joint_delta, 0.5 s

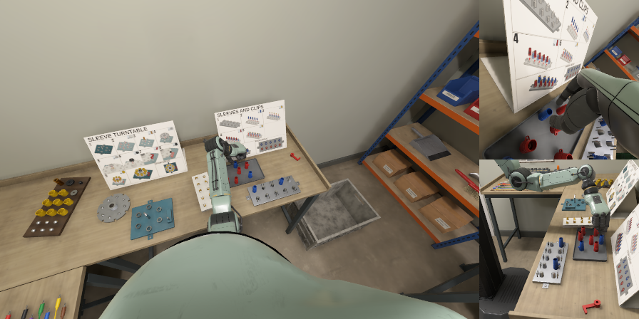R joints 8 26 75 -33 -80 57, 705 -184 86, 1 -3 -100, 43 -90 4, 14, tips 19 33 148, 20 80 150, 8 53 89, -13 48 79. Torso joints 761. Base. Head -17 52. Camera 102 -22 884, 59 -18 -79, -29 -96 0

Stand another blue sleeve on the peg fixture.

R500507451496535523501t500499500i500500500m500500500r500500500 B500500500
